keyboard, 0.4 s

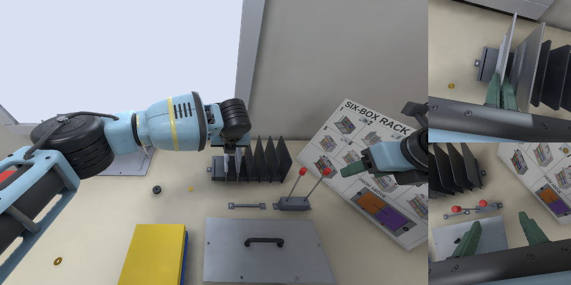R 344 324 236, 0 93 36, 100 0 0, 66. L 46 424 411, 1 91 42, 100 0 -2, 3. Base. Head 0 44. Camera 592, 0 70 72, 100 0 0

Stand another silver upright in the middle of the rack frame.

L> a18 r39 s2 x3
